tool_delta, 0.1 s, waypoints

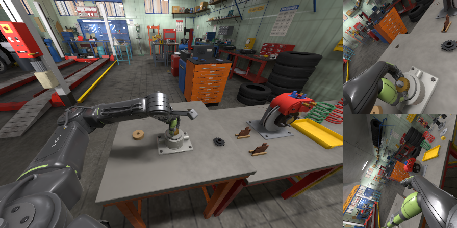R 458 144 44, -64 -7 76, 74 19 64, 96, tips 15 -12 123, 21 106 124, 4 106 125, -13 107 122, -28 104 102. L 11 373 387, 2 100 1, -30 1 -95, 36, tips 16 -21 124, 25 -72 125, 6 -71 125, -10 -43 56, -22 -42 51. Base. Head 23 36. Camera 464, 0 59 81, 100 0 0

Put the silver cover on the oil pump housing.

R500500500 L500501503500500511485t502474492i498514496m500511496r500500500l500500500 B500500500 E498500
